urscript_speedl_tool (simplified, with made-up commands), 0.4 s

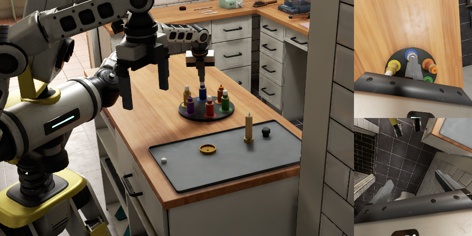R -87 417 997, 0 100 0, 60 0 80, 110. L 64 740 1905, 5 96 27, 99 -2 -12, 0. Base. Camera 848, -2 43 90, 100 5 0

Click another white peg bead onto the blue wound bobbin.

right: speedl(in_tool([0.000, 0.000, 0.000, 0.00, 0.00, 0.00]), a=5)
right: rq_move(0)
left: speedl(in_tool([0.011, 0.000, -0.040, 0.00, 0.00, 0.00]), a=5)
left: rq_move(254)
set_base([0.000, 0.000, 0.000])
